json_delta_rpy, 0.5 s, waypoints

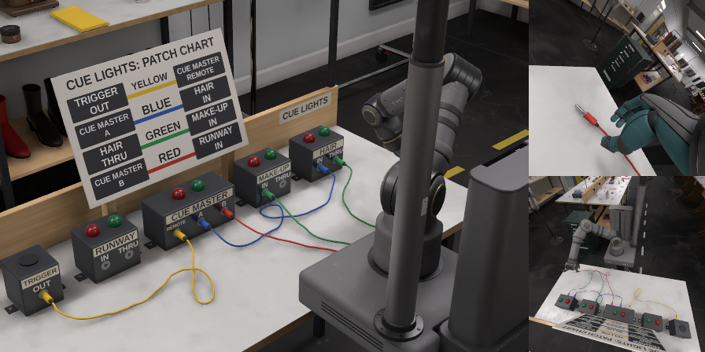R 305 -325 74, 5 -1 -100, -93 -37 -4, 26, tips 12 20 105, 17 59 105, 3 59 105. Base. Camera -754 1071 1120, 65 -56 -51, -65 -76 0

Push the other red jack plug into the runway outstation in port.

{"arm": {"position": {"x": -7.4, "y": -17.1, "z": -21.4}, "rotation": {"roll": -0.4, "pitch": 0.1, "yaw": -2.5}, "thumb": {"thumb_x": 0.2, "thumb_y": -0.7, "thumb_z": -0.6}, "index": {"index_x": 0.2, "index_y": 0.8, "index_z": 0.0}, "middle": {"middle_x": 0.1, "middle_y": 0.3, "middle_z": 0.0}}, "base": {"forward": 0.1, "left": 0.0, "turn_left": 0.0}}
